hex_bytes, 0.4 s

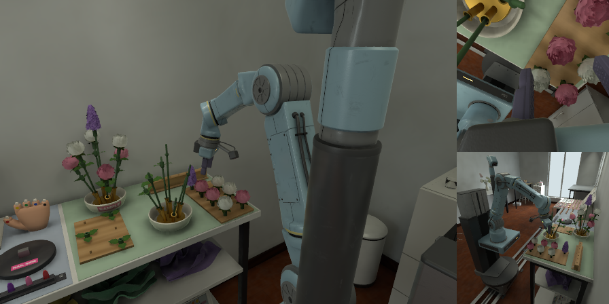R -78 374 837, -18 98 -3, 21 6 98, 61. Base. Camera 534, 0 35 94, 100 0 0

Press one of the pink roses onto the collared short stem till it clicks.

55C887A1079E885676283800800800
